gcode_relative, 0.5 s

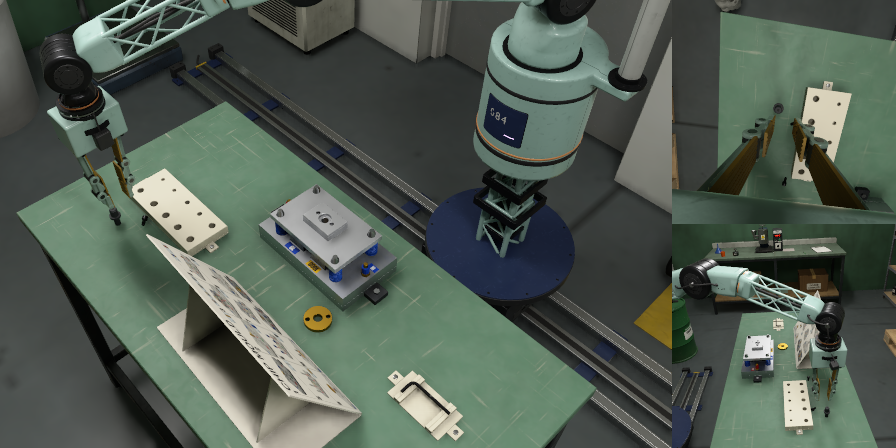R 1043 -383 113, -2 1 -100, -100 0 2, 36. Base. Camera 1390 741 1198, -44 -50 -75, -74 67 -1

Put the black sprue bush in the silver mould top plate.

G91 G1 X11.9 Y-15.7 Z-14.9
